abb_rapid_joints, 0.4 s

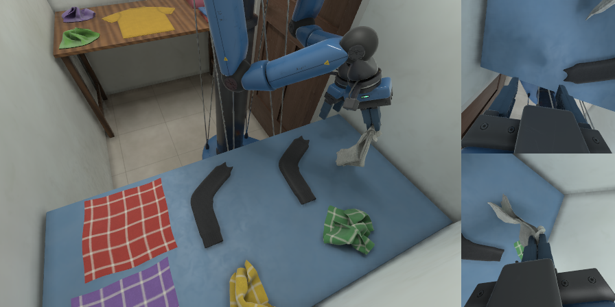R joints -30 5 120 -1 -92 -86, 494 17 1016, 50 26 -83, 75 35 56, 6. L joints -17 -17 122 0 -105 16, 316 143 867, 0 0 -100, -2 -100 0, 68. Torso joints 739. Base. Camera 612 -556 1444, -48 37 -79, 58 81 2
T_ROB_R: MoveAbsJ [-30.0,5.4,120.4,-1.4,-91.9,-85.6], vmax, fine, tool0;
T_ROB_R: g_MoveTo 6.1;
T_ROB_L: MoveAbsJ [-17.2,-17.0,121.7,0.0,-104.5,16.1], vmax, fine, tool0;
T_ROB_L: g_MoveTo 68.3;
Set_torso [739.3];
Set_base [0.0,0.0,0.0];

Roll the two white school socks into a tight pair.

T_ROB_R: MoveAbsJ [-22.3,3.7,130.7,8.8,-90.8,-98.5], vmax, fine, tool0;
T_ROB_R: g_MoveTo 5.2;
Set_base [0.1,0.0,0.0];
